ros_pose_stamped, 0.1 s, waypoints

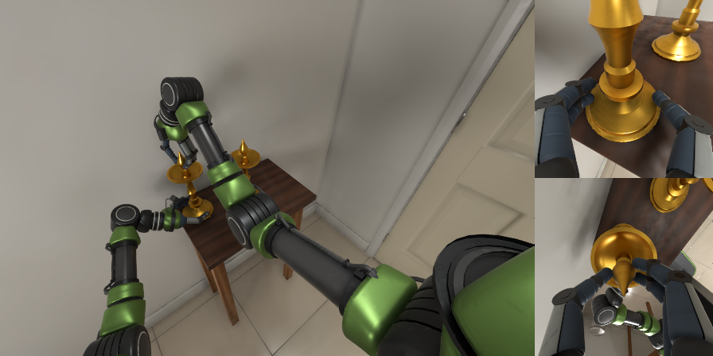R 727 23 1046, 0 0 -100, -67 -74 0, 27, tips 0 -24 145, 12 20 147, -12 20 147. L 720 28 829, 59 -66 -46, -78 -62 -11, 80, tips 0 49 145, 12 -46 147, -12 -49 146. Base. Camera 112 -29 1478, 69 -26 -67, -36 -93 0
right_pose: {position: {x: 0.7271, y: 0.0230, z: 1.0463}, orientation: {x: 0.933, y: -0.360, z: 0.001, w: 0.001}}
right_gripper: {position: 0.0267}
right_thumb: {thumb_x: 0.0000, thumb_y: -0.0241, thumb_z: 0.1452}
right_index: {index_x: 0.0115, index_y: 0.0199, index_z: 0.1468}
right_middle: {middle_x: -0.0115, middle_y: 0.0197, middle_z: 0.1466}
left_pose: {position: {x: 0.7199, y: 0.0276, z: 0.8292}, orientation: {x: 0.756, y: -0.397, z: 0.487, w: 0.182}}
left_gripper: {position: 0.0796}
left_thumb: {thumb_x: 0.0000, thumb_y: 0.0490, thumb_z: 0.1453}
left_index: {index_x: 0.0115, index_y: -0.0461, index_z: 0.1470}
left_middle: {middle_x: -0.0115, middle_y: -0.0493, middle_z: 0.1463}
base: {forward: 0.0000, left: 0.0000, turn_left: 0.000}

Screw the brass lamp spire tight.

right_pose: {position: {x: 0.7268, y: 0.0239, z: 1.0462}, orientation: {x: 0.998, y: -0.063, z: 0.001, w: 0.001}}
right_gripper: {position: 0.0338}
right_thumb: {thumb_x: 0.0000, thumb_y: -0.0281, thumb_z: 0.1452}
right_index: {index_x: 0.0115, index_y: 0.0239, index_z: 0.1468}
right_middle: {middle_x: -0.0115, middle_y: 0.0237, middle_z: 0.1466}
left_pose: {position: {x: 0.7195, y: 0.0277, z: 0.8246}, orientation: {x: 0.760, y: -0.395, z: 0.484, w: 0.178}}
left_gripper: {position: 0.0788}
left_thumb: {thumb_x: 0.0000, thumb_y: 0.0486, thumb_z: 0.1459}
left_index: {index_x: 0.0115, index_y: -0.0455, index_z: 0.1470}
left_middle: {middle_x: -0.0115, middle_y: -0.0474, middle_z: 0.1466}
base: {forward: 0.0001, left: -0.0004, turn_left: 0.000}
